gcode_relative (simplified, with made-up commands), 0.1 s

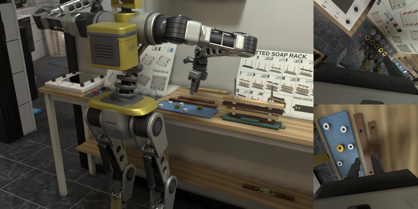R 379 -143 72, 1 21 -98, 100 -3 0, 34. L 320 380 315, 0 0 -100, 48 -88 0, 110. Base. Camera -1189 -851 670, 80 47 -36, 50 -87 -4

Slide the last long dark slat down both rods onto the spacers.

G4 P0
